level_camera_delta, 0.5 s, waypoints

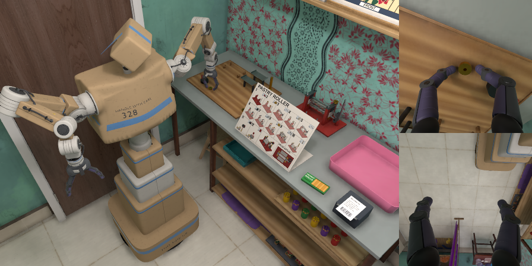R -493 1116 857, 0 100 0, 80 0 60, 126, tips 0 -74 146, 0 74 147. L 52 1320 1809, 0 100 0, -86 0 51, 38, tips 0 27 146, 0 -27 147. Base. Camera 1345, -1 69 72, 100 2 0

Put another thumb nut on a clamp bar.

R500500500500500500500 L499500498500500501469t500484497i500522495 B500500500
